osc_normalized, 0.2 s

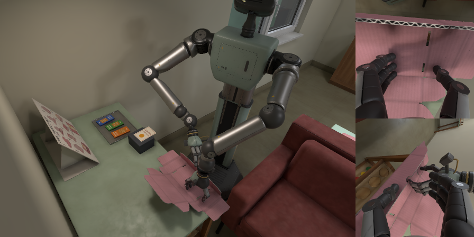R 498 36 870, 57 59 -57, 41 39 82, 65, tips 0 -44 145, 23 39 147, 0 39 147, -23 39 147. L 609 100 801, 6 -3 -100, 32 95 -1, 80, tips 0 50 145, 23 -48 147, 0 -48 147, -23 -48 147. Base. Camera 1219 288 1824, -66 -37 -65, -53 84 7

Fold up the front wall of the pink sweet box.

[0.055, -0.017, -0.006, -0.008, 0.006, -0.014, 0.09, 0.000, 0.008, -0.003, 0.000, 0.000, 0.000, 0.000, 0.000, 0.000, 0.000, 0.000, 0.000, 0.000, 0.000, 0.000, 0.000, 0.000, 0.000, -0.27, 0.000, 0.000, 0.000, 0.000, 0.000, 0.000, 0.000, 0.000, 0.000, 0.000, 0.000, 0.000, 0.000, 0.000, 0.000]
